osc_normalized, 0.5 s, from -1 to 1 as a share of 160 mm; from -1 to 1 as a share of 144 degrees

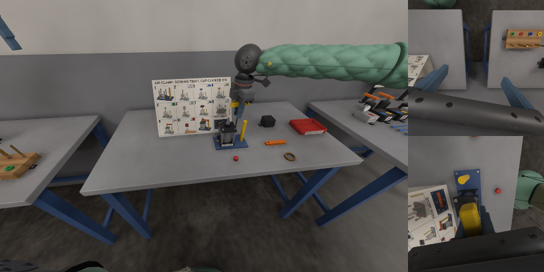R 664 -81 195, 0 0 -100, -93 -37 0, 17. L 546 656 448, 0 0 -100, 0 100 0, 110. Base. Camera 143 12 503, 76 8 -65, 10 -99 0

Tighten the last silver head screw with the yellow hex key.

[0.001, 0.000, 0.044, 0.001, 0.000, 0.117, 0.99, 0.002, 0.001, -0.001, 0.000, 0.000, 0.000, -1.00, 0.000, 0.000, 0.000]
